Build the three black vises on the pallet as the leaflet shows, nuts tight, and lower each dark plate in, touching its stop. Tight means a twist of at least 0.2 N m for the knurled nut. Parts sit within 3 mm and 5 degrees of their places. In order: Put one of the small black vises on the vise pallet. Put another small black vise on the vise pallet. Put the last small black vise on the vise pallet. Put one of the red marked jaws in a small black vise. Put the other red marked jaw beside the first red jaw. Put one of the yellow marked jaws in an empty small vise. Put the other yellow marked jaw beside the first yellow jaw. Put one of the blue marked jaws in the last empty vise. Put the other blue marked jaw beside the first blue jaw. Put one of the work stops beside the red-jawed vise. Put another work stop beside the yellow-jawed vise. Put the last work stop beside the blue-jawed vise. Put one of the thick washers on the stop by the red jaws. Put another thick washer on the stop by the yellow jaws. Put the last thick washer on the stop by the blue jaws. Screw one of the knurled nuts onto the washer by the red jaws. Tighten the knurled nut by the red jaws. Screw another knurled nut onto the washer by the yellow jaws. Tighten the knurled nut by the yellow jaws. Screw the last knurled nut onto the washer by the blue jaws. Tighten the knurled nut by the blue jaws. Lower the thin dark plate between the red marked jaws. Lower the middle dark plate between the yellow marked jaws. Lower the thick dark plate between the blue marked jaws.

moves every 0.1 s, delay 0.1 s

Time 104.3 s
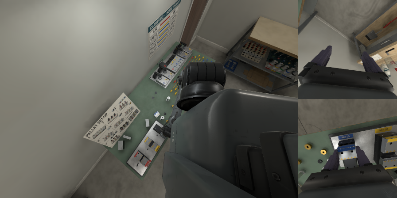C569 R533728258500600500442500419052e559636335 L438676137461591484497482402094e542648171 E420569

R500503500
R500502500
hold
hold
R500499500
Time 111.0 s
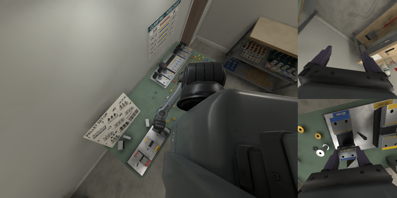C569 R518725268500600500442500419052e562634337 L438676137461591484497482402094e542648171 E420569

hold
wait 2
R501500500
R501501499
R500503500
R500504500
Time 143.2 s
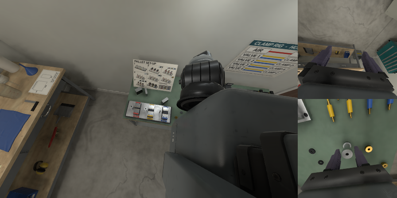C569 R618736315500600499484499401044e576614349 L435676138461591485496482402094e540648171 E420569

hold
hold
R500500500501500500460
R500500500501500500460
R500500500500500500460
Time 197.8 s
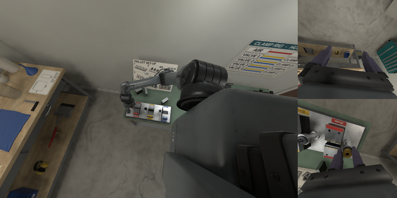C569 R458721316500600500404500472034e528636338 L435676138461591485496482402094e540648171 E420569

R500500500500498500500
R500500500500480500500
R500500500500458500500
R499500501500447500500
R500500500500444500500
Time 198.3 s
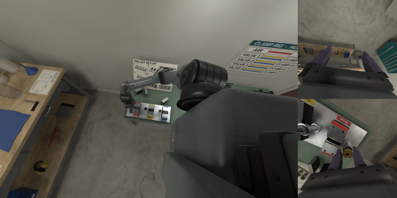C569 R458721316500600500425500434034e525632342 L435676138461591485496482402094e540648171 E420569

R500500500500444500500
R500500500500444500500
R500499500500444500500
R500499500500444500500
R500500501500444500500
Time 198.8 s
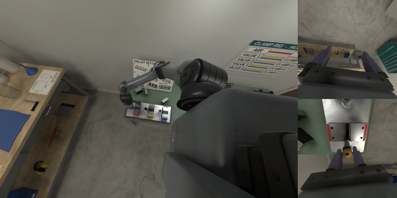C569 R458721316500600500523500403034e520626348 L435676138461591485496482402094e540648171 E420569

R500500500500444500500
R500500500500444500500
R500500500500443500500e488487507
R500500500500444500500
R500500500500444500500
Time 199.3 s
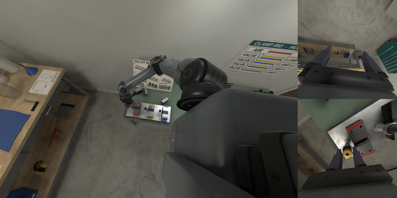C569 R458721316500600500597500475034e515619352 L435676138461591485496482402094e540648171 E420569

R500500499500444500500
R500499500500444500500
R500500501500444500500
R500500500500444500500
R500500500500444500500
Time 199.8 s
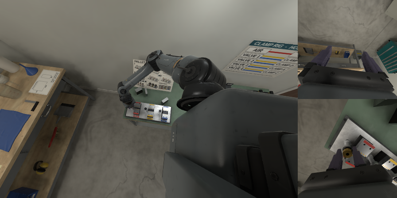C569 R458721316500600500567500574034e510614354 L435676138461591485496482402094e540648171 E420569

R500500500500444500500
R500500500500444500500
R500500500500444500500
R500500500500444500500
R500500500500444500500
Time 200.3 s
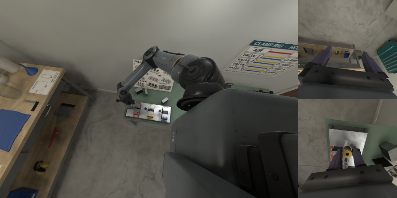C569 R458721316500600500466500594034e505609355 L435676138461591485496482402094e540648171 E420569

R500499499500444500500
R500499500500445500466
R500500500499463500500
R500500500500486500500
hold
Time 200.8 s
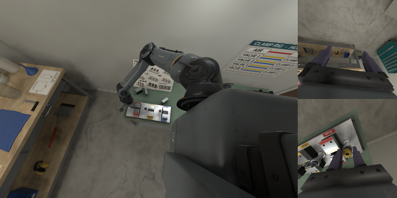C569 R458721316500600500407500537028e502606356 L435676138461591485496482402094e540648171 E420569

R500500500500502500500
R500500500500520500500
R500500500500542500500
R500500500500553500500
R500500500500556500500e507507499
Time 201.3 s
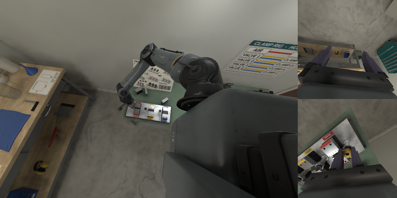C569 R458721316500600500429500570026e504608355 L435676138461591485496482402094e540648172 E420569

R500500500500557500500
R500500500500557500500
R500500500500556500500
R500500500500556500500
R500500500500556500500
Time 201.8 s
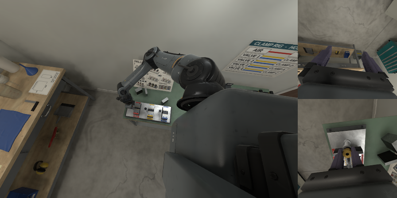C569 R458721316500600500529500596026e509613354 L435676138461591485496482402094e540648172 E420569

R500500500500556500500
R500500500500557500500
R500500500500556500500
R500500500500556500500
R500500500500556500500
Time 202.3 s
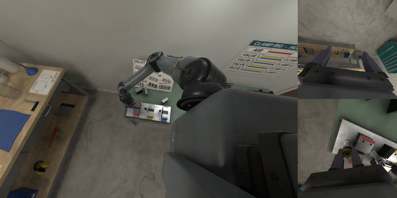C569 R458721316500600500598500519026e514619352 L435676138461591485496482402094e540648172 E420569

R500500500500556500500
R500500500500557500500e507508496
R500500500500557500500
R500500500500556500500
R500500500500556500500
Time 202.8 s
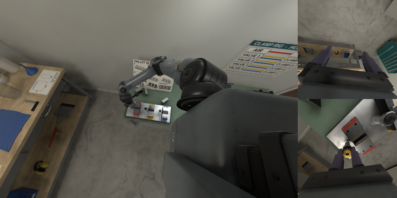C569 R458721316500600500563500422026e519624349 L435676138461591485496482402094e540648171 E420569

R500500500500556500500
R500500500500556500500
R500500500500556500500
R500500500500557500500
R500500500500556500500
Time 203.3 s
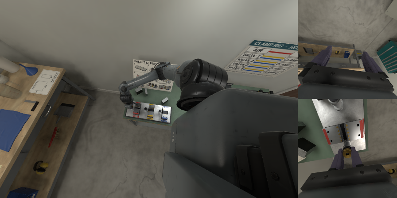C569 R458721316500600500461500408026e524631343 L435676138461591485496482402094e540648171 E420569

R500500500500556500500
R500500500500555500500
R500501500500537500500
R500500500500514500500
hold
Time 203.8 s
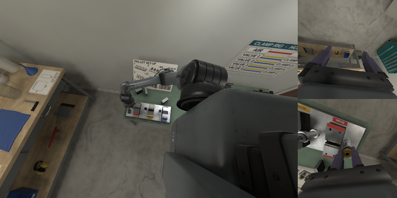C569 R458721316500600500404500471026e528636337 L435676138461591485496482402094e540648171 E420569

hold
R500500500500500500514
R500500500500500500508
hold
hold
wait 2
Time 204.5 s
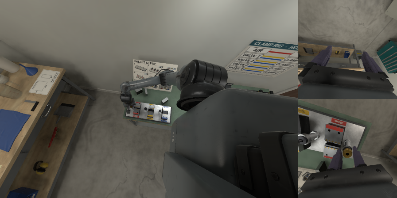C569 R458721316500600500404500472034e528636337 L435676138461591485496482402094e540648171 E420569

R500500500500490500500
R500500500500468500500
R500500500500451500500e490487516
R499500501500445500500
R500500501500444500500
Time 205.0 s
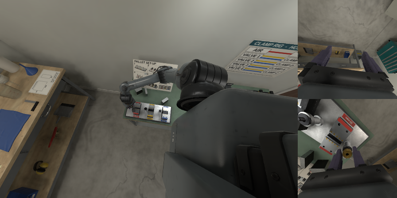C569 R458721316500600500441500419034e524631343 L435676138461591485496482402094e540648171 E420569

R500500500500444500500
R500500500500444500500
R500500500500444500500
R500500500500444500500
R500500500500444500500
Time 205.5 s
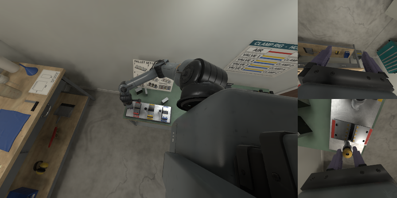C569 R458721316500600500544500410034e520625348 L435676138461591485496482402094e540648171 E420569

R500499500500444500500
R500499500500444500500
R500500500500444500500
R500500500500444500500
R500500500500444500500
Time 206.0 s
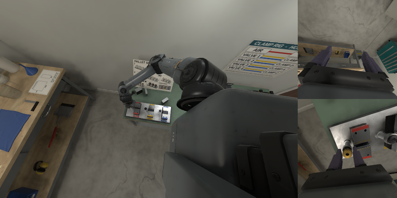C569 R458721316500600500600500496034e515619352 L435676138461591485496482402094e540648171 E420569

R500500500500444500500
R500500500500444500500
R500500500500443500500
R500500500500443500500e489488504
R500500500500444500500
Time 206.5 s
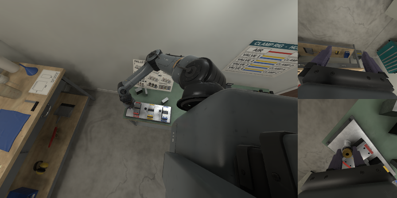C569 R458721316500600500559500581034e511615354 L435676138461591485496482402094e540648171 E420569

R500499500500445500500
R500500500500444500500
R500500500500444500500
R500500500500444500500
R500500499500444500500
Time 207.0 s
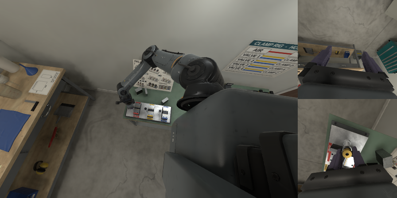C569 R458721316500600500447500585034e504608355 L435676138461591485496482402094e540648171 E420569

R500500499500444500500
R500499500499453500466
R500499501500475500500
R500500501500493500500
hold
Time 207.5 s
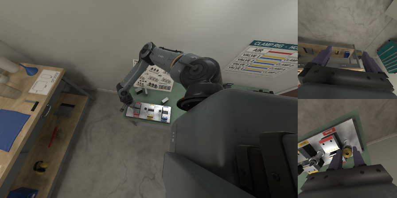C569 R458721316500600500406500535027e501605356 L435676138461591485496482402094e540648171 E420569

hold
hold
R500500500500509500500
R500500500500531500500
R500500500500549500500
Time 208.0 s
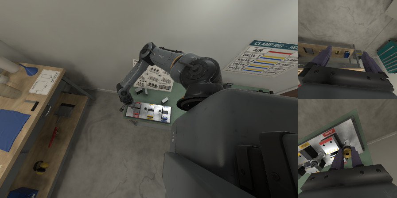C569 R458721316500600500416500554026e503606356 L435676138461591485496482402094e540648171 E420569

R500501500500555500500
R500501500500556500500
R500501500500557500500
R500501500500557500500
R500501500500556500500e506507498
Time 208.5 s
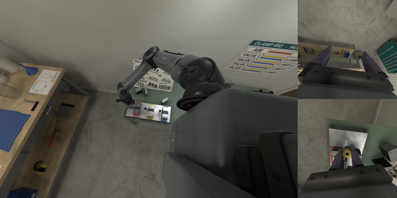C569 R458721316500600500508500600026e508612355 L435676138461591485496482402094e540648171 E420569

R500501500500556500500
R500501500500556500500
R500501500500556500500
R500501500500557500500
R500501500500557500500
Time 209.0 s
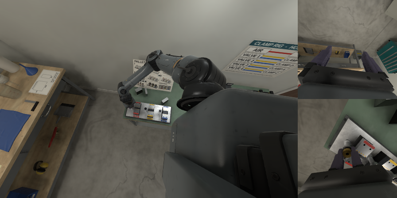C569 R458721316500600500592500539026e512617353 L435676138461591485496482402094e540648171 E420569

R500501500500556500500
R500501500500556500500
R500501500500556500500
R500501500500556500500
R500501500500556500500
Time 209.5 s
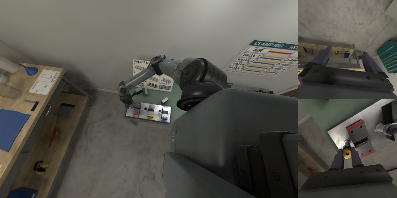C569 R458721316500600500578500437026e517623350 L435676138461591485496482402094e540648171 E420569

R500501500500556500500
R500501500500557500500
R500501500500557500500
R500501500500556500500e508509492
R500501500500556500500
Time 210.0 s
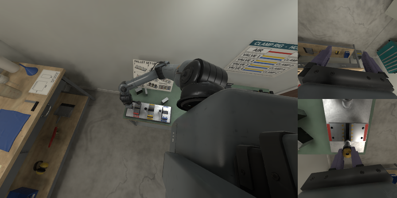C569 R458721316500600500481500402026e522629345 L435676138461591485496482402094e540648171 E420569

R500501500500556500500
R500501500500556500500
R500501500500556500500
R500501500500547500500
R500501500500525500500
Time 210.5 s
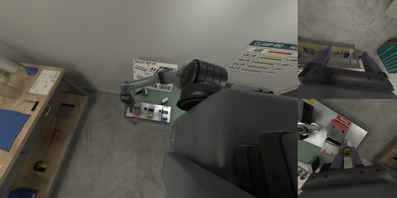C569 R458722316500600500406500465026e527635338 L435676138461591485496482402094e540648172 E420569

hold
R500501500500501500500
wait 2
R500501500500499500514
R500501500500499500508
hold
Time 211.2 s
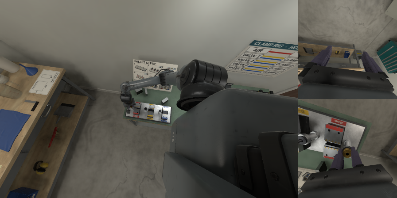C569 R458722316500600500404500472026e528636337 L435676138461591485496482402094e540648172 E420569

hold
hold
hold
R499499499500491500500
R500499499500469500500
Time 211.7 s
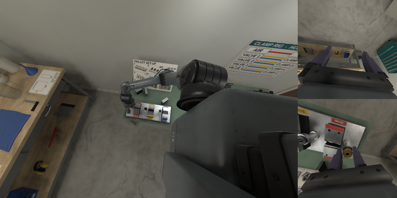C569 R458722316500600500406500466034e527636338 L435676138461591485496482402094e540648171 E420569

R500500500500450500500
R500500501500444500500
R500500500500444500500
R500500500500444500500
R500500500500444500500
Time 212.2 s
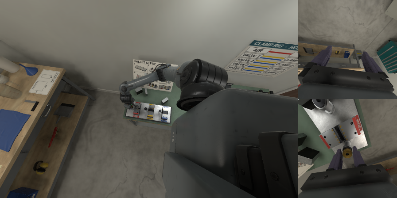C569 R458722316500600500480500402034e523629345 L435676138461591485496482402094e540648171 E420569

R500499500500444500500
R500499500500444500500
R500500501500443500500
R500500500500444500500
R500500500500444500500e488487508
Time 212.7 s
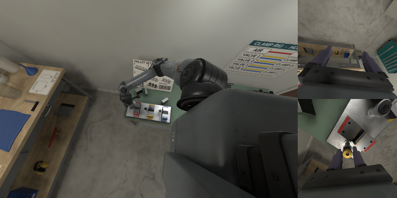C569 R458722316500600500577500436034e518623350 L435676138461591485496482402094e540648171 E420569

R499500500500444500500
R499500500500444500500
R501500499500444499500
R500500500500444500500
R499499500500444500500
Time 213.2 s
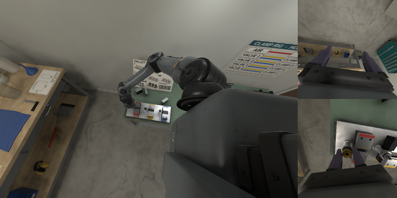C569 R458722316500600500592500538034e512617353 L435676138461591485496482402094e540648171 E420569

R500499500500444500500
R500500500500444500500
R501501501500444500500
R500500500500444500500
R500500500500444500500
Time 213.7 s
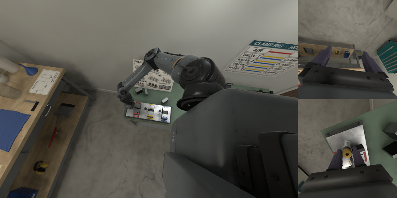C569 R458722316500600500510500600034e507612355 L435676138461591485496482402094e540648171 E420569

R500500500500443500500
R500500500500443500500
R500499499500444500500
R499499499500444500500
R500500500500453499466
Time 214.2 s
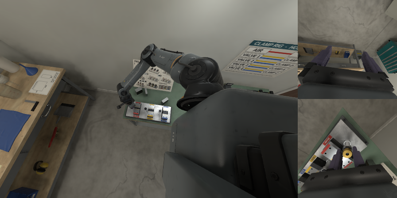C569 R458722316500600500416499555034e502607355 L435676138461591485496482402094e540648171 E420569

R500500500500475499500
hold
hold
hold
hold
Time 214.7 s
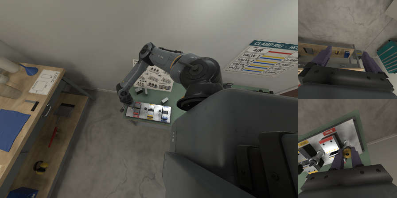C569 R458722316500600500406500535025e501606355 L435676138461591485496482402094e540648171 E420569

R500500500500509500500
R500500500500532500500
R500500500500551500500
R500500500500557500500e508507500
R500500500500558500500
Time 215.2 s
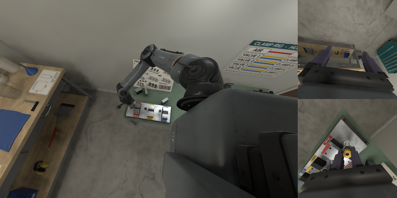C569 R458722316500600500448500585025e504608355 L435676138461591485496482402094e540648171 E420569

R500500500500558500500
R500500500500558500500
R500501500500558500500
R500501500500558500500
R500501500500558500500
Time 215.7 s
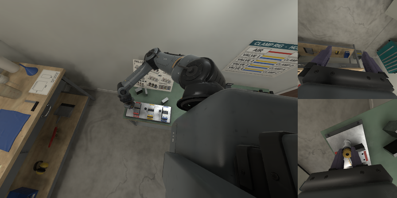C569 R458722316500600500544500590025e508613354 L435676138461591485496482402094e540648171 E420569

R500501500500558500500
R500501500501559500500
R500501500501558500500
R500501500500558500500
R500501500500558500500
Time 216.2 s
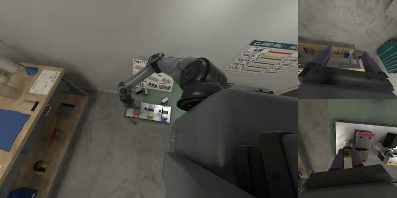C569 R458722316500600500599500489025e515620352 L435676138461591485496482402094e540648171 E420569

R500501500500559500500e507509495
R500501500500560500500
R500501500500560500500
R499500499500560500500
R499500500500560500500
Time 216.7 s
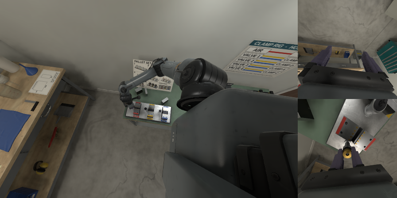C569 R458722316500600500533500406026e520625348 L435676138461591485496482402094e540648171 E420569

R500501500500550500500
R500501500500528500500
hold
hold
R500501500500521500500
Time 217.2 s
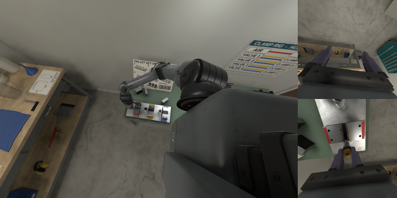C569 R458722316500600500487500401026e522628345 L435676138461591485496482402094e540648171 E420569

R500501500500543500500
R500501500500550500500
R500500500500551500500
R500500500500551500500
R500501500500547500500e507509489
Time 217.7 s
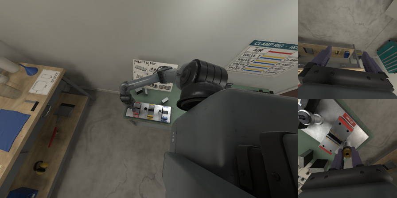C569 R458722316500600500415500447027e526634339 L435676138461591485496482402094e540648171 E420569

R500501500500530500500
R500501500500511500500
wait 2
R500501499500500500514
R500501499500500500509
hold
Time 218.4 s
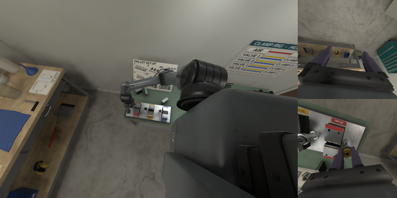C569 R458722316500600500404500472025e527636338 L435676138461591485496482402094e540648171 E420569

hold
R500500500
hold
R500494500
R500486500
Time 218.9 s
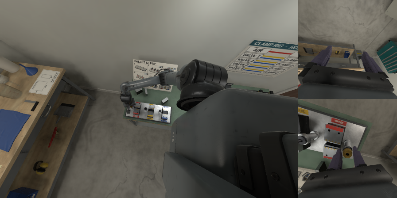C569 R458722316500600500404500472034e527636338 L435676138461591485496482402094e540648171 E420569

R508476498500497500500
R521468494500493500500e509486521
R537474490500487500500e514473535
R551488488500481500500e519467538
R560500484500476499505e527472530
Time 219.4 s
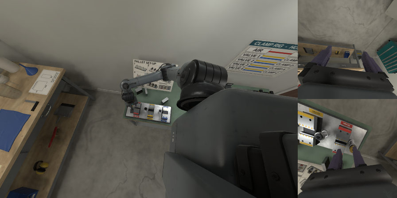C569 R469709313499600501409499458034e534626351 L435676138461591485496482402094e540648172 E420569

R562505483499472499500e531478520
R561506483499469499500
R560506484500467500500
R559506484500465500500
R559506484499464500500
